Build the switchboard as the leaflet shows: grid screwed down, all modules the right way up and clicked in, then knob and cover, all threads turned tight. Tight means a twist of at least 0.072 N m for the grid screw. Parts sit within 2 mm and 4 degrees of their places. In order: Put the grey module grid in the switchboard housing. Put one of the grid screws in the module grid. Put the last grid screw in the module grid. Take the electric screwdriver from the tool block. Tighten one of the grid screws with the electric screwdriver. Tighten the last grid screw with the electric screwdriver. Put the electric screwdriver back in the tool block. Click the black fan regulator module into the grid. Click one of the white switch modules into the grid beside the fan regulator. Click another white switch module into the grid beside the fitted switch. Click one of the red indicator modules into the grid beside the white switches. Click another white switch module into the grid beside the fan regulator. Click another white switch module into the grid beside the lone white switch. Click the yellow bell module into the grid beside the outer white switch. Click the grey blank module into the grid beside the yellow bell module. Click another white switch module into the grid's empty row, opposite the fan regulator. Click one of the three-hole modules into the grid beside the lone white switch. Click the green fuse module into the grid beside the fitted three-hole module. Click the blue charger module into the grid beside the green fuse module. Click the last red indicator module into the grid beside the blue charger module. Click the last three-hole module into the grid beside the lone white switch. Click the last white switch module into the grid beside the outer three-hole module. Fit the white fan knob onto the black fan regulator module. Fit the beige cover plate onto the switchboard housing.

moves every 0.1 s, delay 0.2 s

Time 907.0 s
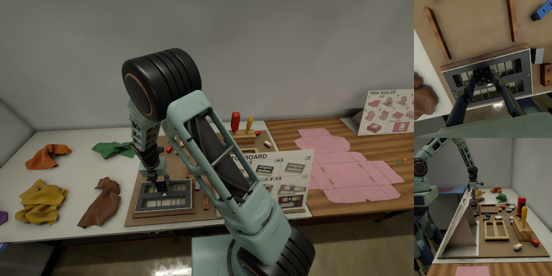C547 R452677340500600500600500507043e489532309

R500505500
R500506500
R500509501
R500511500
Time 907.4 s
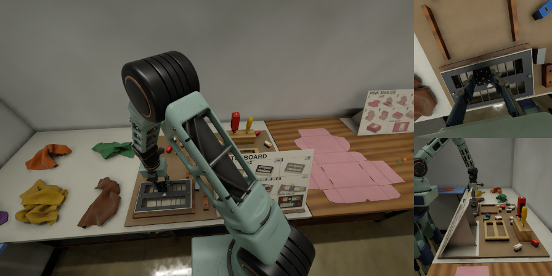C547 R452678340500600500600500507043e488534309

R500500501
hold
hold
hold
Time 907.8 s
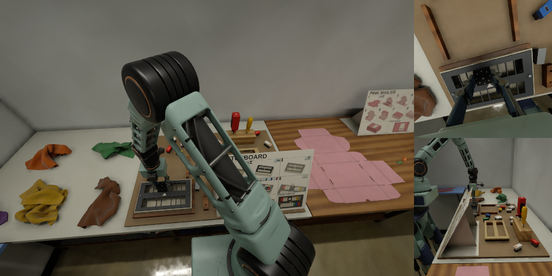C547 R452678340500600500600500507043e488534309

hold
hold
R500500500501500500510
hold
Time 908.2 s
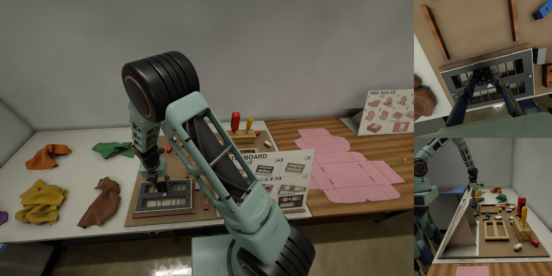C547 R452678340500600500600500507043e488534309

R500500500500500500500
hold
R500499500
R500498500
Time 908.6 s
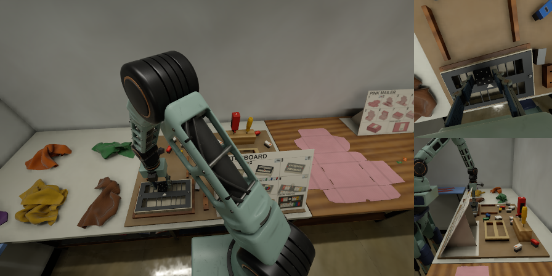C547 R452678340500600500600500507053e488533309

R501493502
R504486505500499500500
R509483515500497500505
R518487529500493501500
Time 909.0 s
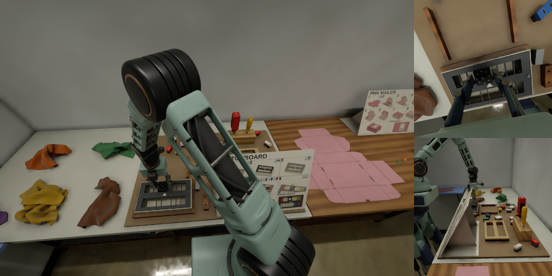C547 R452677340500600500600500507053e489533309

R525493543501490501500
R530496549501489501500
R531498550501489500500
R531498550501489500500
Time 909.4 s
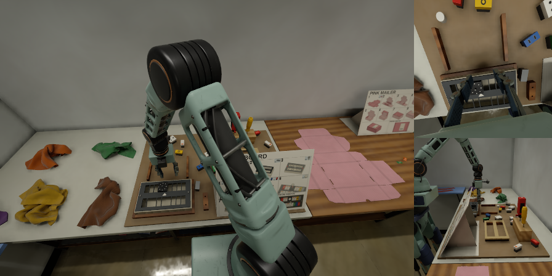C547 R459671352499600501599501516058e497530313

R530498550501489501500
R531498551502489501500
R530498550502489501500
R530497551502489500500
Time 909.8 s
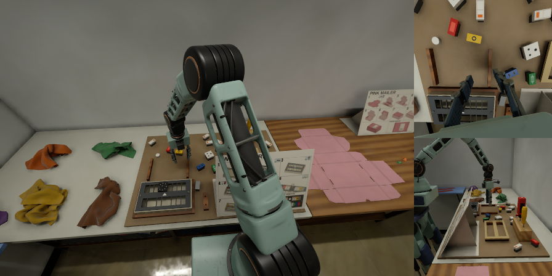C547 R473670374498600502594501533058e508534325

R530498550502489500500
R530498551502489501500
R530498551502489501500
R530498550502488500500
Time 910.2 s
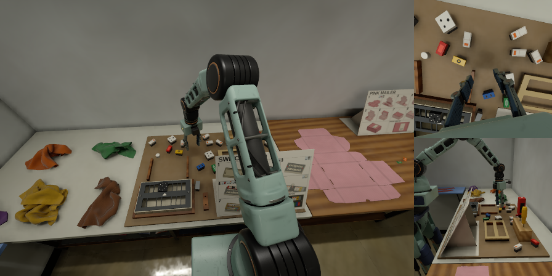C547 R488669400496600504586501551058e519541334

R529499550502489500500
R527501547502490501500
R523505539502491501500
R515511525502494500500
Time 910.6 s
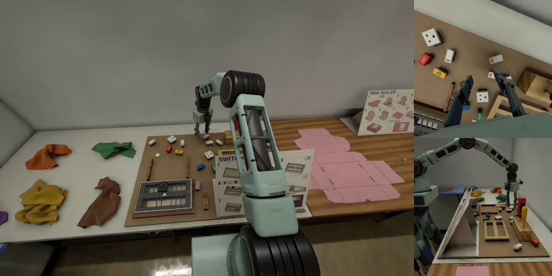C547 R501668421495600505576501564058e528554343

R506513512
R501508505
R500503501501500500500
R500501500
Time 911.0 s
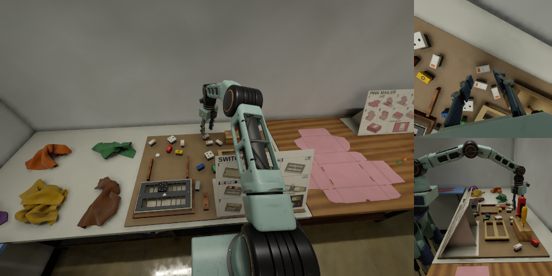C547 R507673431494600506572501570058e531567348

hold
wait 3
R499502500500501500500
R499506501500502500500
R498513502500504500500
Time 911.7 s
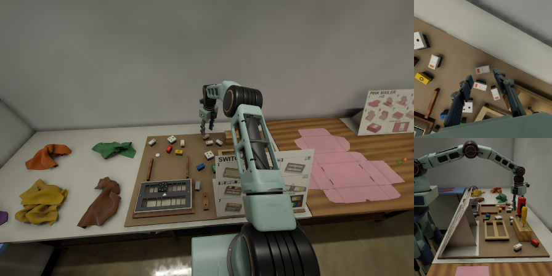C547 R507673431494600506571500570058e531567349

R498520502500505500500
R498522502500504500500
R499520501
R500513500
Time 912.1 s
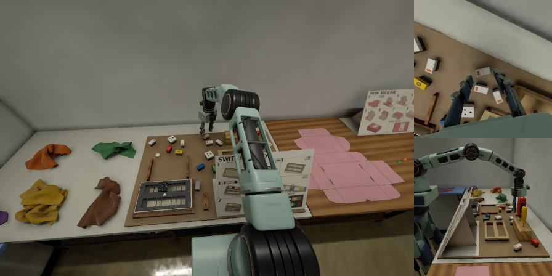C547 R506677431494600506574500567058e530571350

R500506500
R500502500
hold
hold
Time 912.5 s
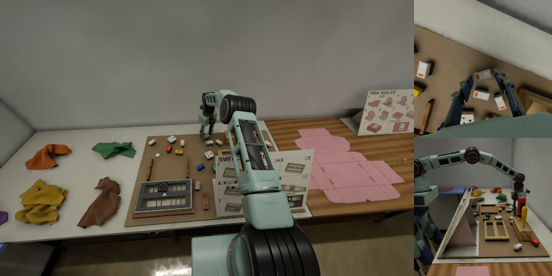C547 R506684432494600506576500565058e529576350

R500500500500501500476
hold
hold
hold
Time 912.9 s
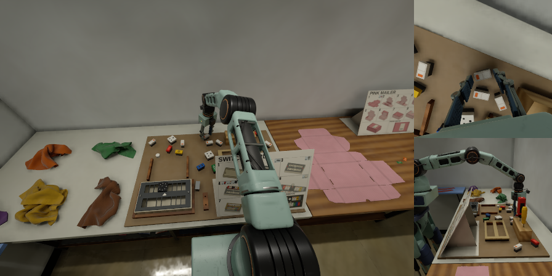C547 R506685432494600506577500564058e529576350

hold
hold
hold
hold
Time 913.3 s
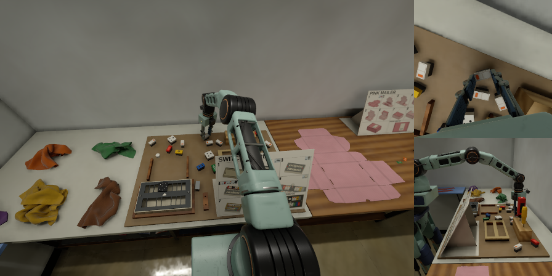C547 R506685432494600506577500564043e529576350

R500498500
R499495499
R494490494500505500500
R487486487499511500500
R475486475499519500500
